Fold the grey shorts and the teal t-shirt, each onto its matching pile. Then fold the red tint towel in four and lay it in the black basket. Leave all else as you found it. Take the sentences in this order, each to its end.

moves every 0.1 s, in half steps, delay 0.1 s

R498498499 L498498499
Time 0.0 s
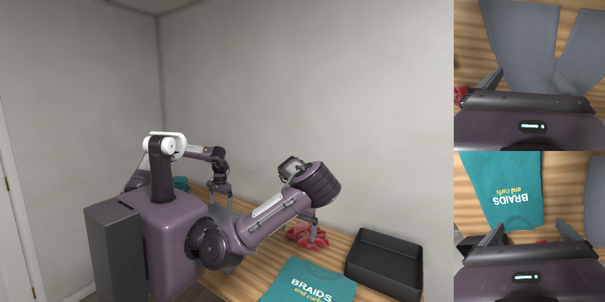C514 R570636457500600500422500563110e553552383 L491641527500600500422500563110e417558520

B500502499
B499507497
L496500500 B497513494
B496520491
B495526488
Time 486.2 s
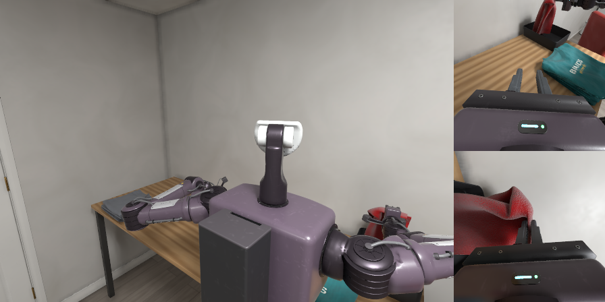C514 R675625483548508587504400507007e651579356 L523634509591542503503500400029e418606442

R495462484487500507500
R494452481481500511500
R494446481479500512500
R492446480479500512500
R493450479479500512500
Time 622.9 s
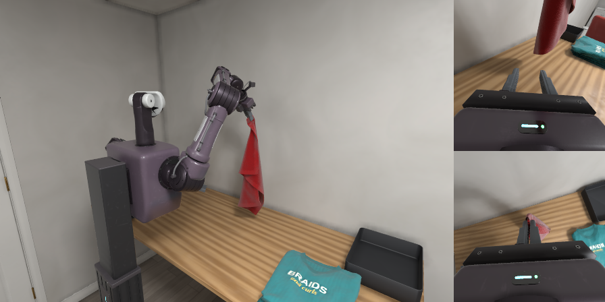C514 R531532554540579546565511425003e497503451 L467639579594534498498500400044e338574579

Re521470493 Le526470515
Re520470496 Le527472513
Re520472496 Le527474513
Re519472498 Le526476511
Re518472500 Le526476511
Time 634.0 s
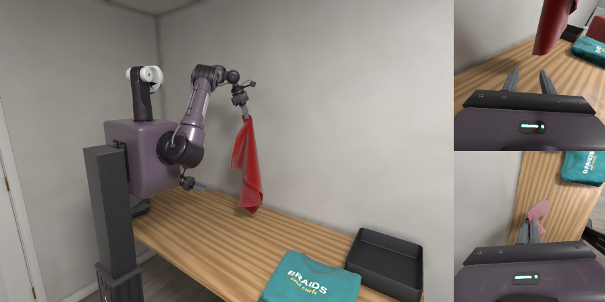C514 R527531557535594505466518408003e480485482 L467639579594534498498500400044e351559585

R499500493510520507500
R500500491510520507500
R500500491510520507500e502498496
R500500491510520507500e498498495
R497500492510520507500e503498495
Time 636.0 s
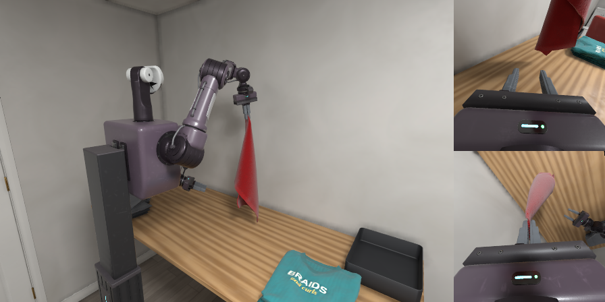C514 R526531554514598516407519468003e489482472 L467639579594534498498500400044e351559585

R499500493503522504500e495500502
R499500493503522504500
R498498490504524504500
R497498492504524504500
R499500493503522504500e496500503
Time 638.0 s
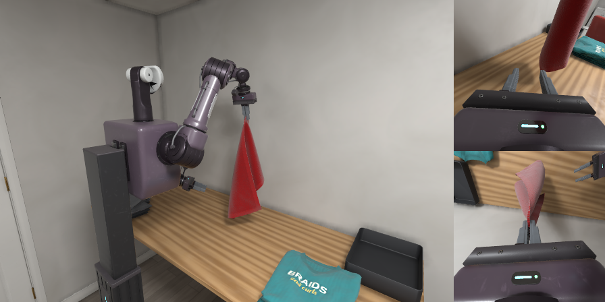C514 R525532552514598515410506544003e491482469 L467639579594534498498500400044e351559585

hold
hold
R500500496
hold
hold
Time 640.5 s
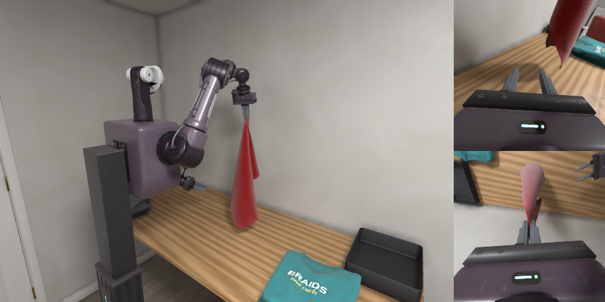C514 R525532552514598515411506544003e491482469 L467639579594534498498500400044e351559585

hold
hold
hold
hold
hold
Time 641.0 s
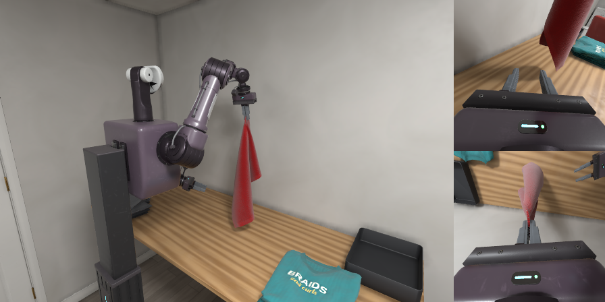C514 R525532552514598515411506544003e491482469 L467639579594534498498500400044e351559585

hold
hold
hold
hold
hold
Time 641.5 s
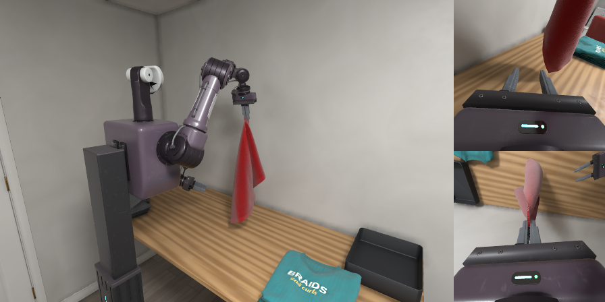C514 R525532552514598515411506544003e491482469 L467639579594534498498500400044e351559585

hold
hold
hold
hold
hold
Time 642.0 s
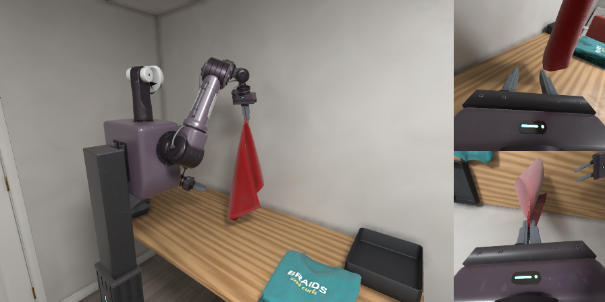C514 R525532552514598515411506544003e491482469 L467639579594534498498500400044e351559585

hold
hold
hold
hold
hold
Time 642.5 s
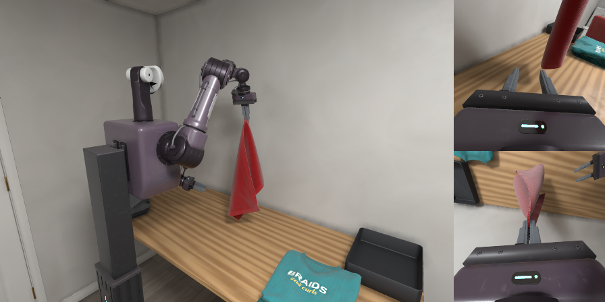C514 R525532552514598515411506544003e491482469 L467639579594534498498500400044e351559585

hold
hold
hold
hold
hold
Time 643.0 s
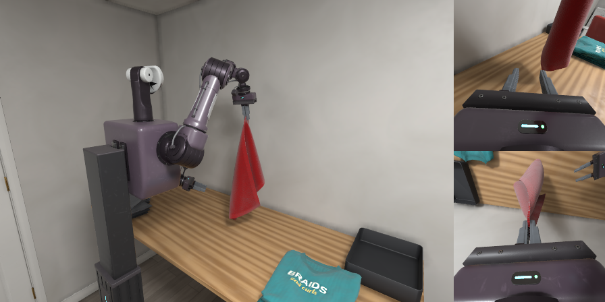C514 R525532552514598515411506544003e491482469 L467639579594534498498500400044e351559585

hold
hold
hold
hold
hold
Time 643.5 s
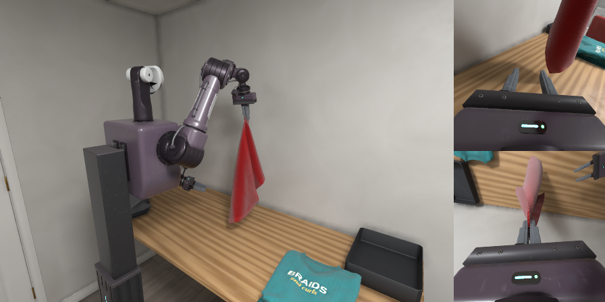C514 R525532552514598515411506544003e491482469 L467639579594534498498500400044e351559585

hold
hold
hold
hold
hold
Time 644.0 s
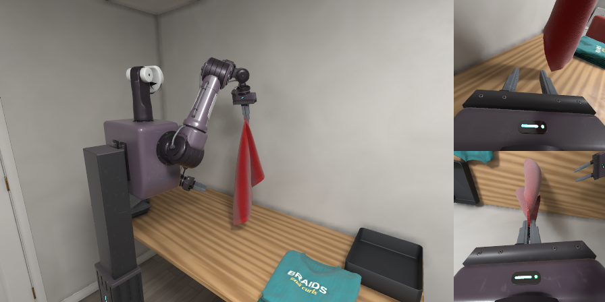C514 R525532552514598515411506544003e491482469 L467639579594534498498500400044e351559585

hold
hold
hold
hold
hold
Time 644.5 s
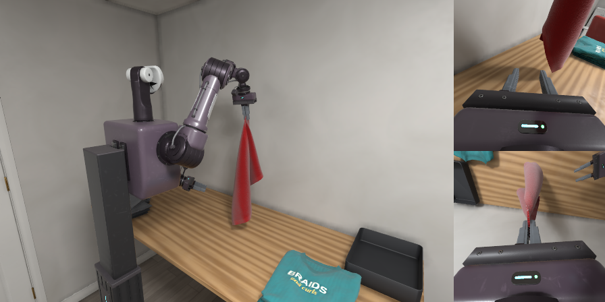C514 R525532552514598515411506544003e491482469 L467639579594534498498500400044e351559585

hold
hold
hold
hold
hold
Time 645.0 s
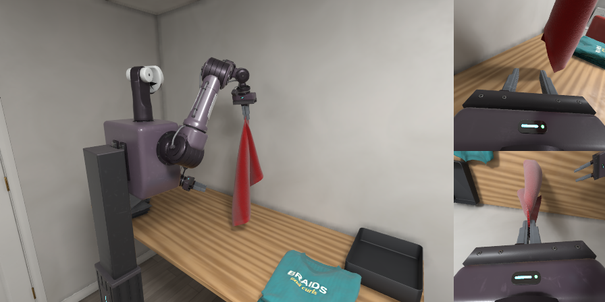C514 R525532552514598515411506544003e491482469 L467639579594534498498500400044e351559585

hold
hold
hold
hold
hold
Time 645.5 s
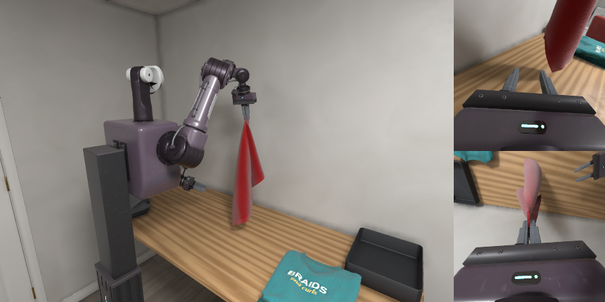C514 R525532552514598515411506544003e491482469 L467639579594534498498500400044e351559585

hold
hold
hold
hold
hold
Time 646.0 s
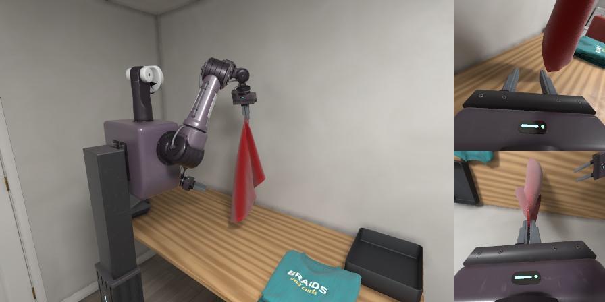C514 R525532552514598515411506544003e491482469 L467639579594534498498500400044e351559585

hold
hold
hold
hold
hold
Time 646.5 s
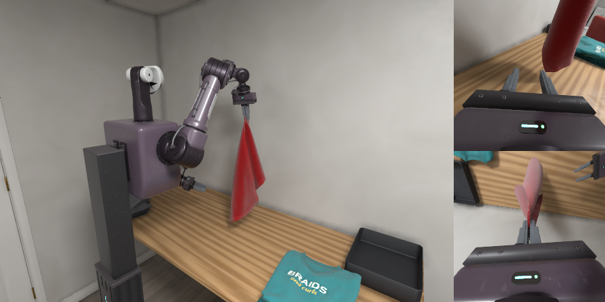C514 R525532552514598515411506544003e491482469 L467639579594534498498500400044e351559585

hold
hold
hold
hold
hold
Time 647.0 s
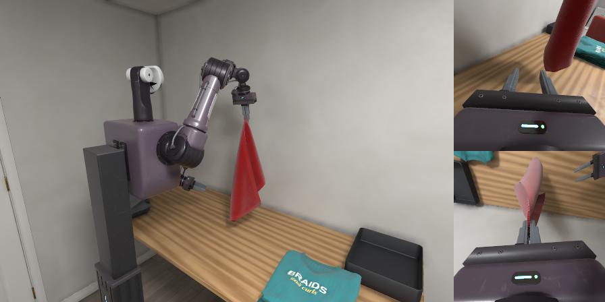C514 R525532552514598515411506544003e491482469 L467639579594534498498500400044e351559585

hold
hold
hold
hold
hold
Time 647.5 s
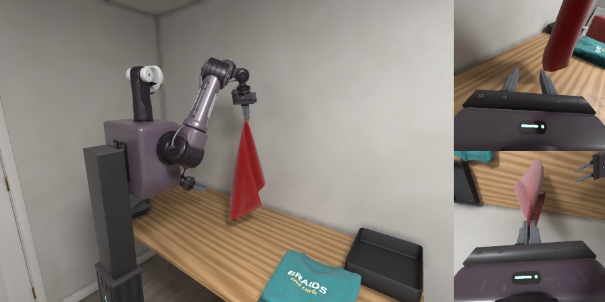C514 R525532552514598515411506544003e491482469 L467639579594534498498500400044e351559585

hold
hold
hold
hold
hold
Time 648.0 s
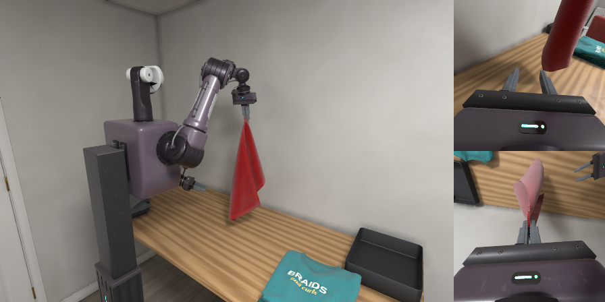C514 R525532552514598515411506544003e491482469 L467639579594534498498500400044e351559585

hold
hold
hold
hold
hold
